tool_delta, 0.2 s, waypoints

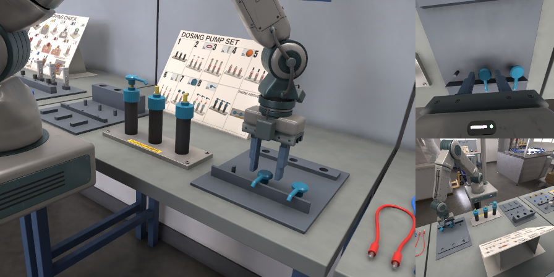R 144 297 626, 0 100 0, 81 0 -58, 46. Base. Camera 339, 3 36 93, 100 -8 0

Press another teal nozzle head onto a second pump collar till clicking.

R500500507500500500500 B500500500
